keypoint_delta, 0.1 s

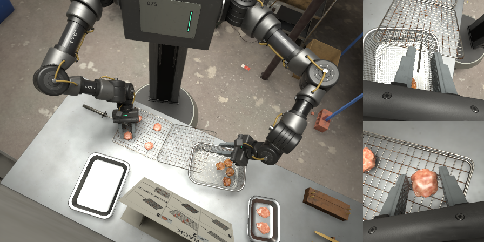R -126 1115 436, 8 74 -67, -99 0 -12, 44. L 263 950 327, -62 74 26, 38 0 92, 23. Base. Camera 1137, 10 90 42, 99 -11 0

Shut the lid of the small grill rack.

R500494500498500500498500501 L502504499 B500500500
